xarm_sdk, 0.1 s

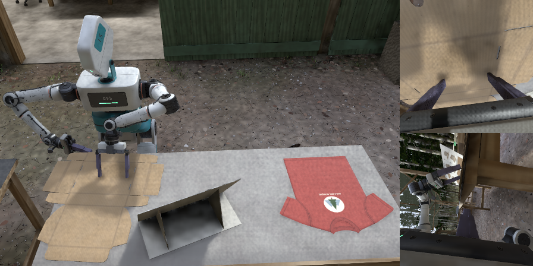R 271 -137 775, 34 94 -7, -3 -6 -100, 0. L 501 50 828, 50 -5 -87, 9 100 0, 128. Base. Camera 1574 484 2045, -75 1 -66, 3 100 -2
right.set_servo_cartesian([271.3, -137.3, 775.0, -93.9, 0.2, -20.2])
right.set_gripper_position(0)
left.set_servo_cartesian([501.3, 50.1, 828.3, -180.0, 30.0, 174.8])
left.set_gripper_position(850)
base.move(0.0, 0.0, 0.0)

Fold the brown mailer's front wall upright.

right.set_servo_cartesian([271.4, -137.3, 775.5, -94.0, 0.1, -20.2])
left.set_servo_cartesian([501.3, 50.1, 825.3, -180.0, 30.0, 174.8])
base.move(0.1, 0.0, 0.0)
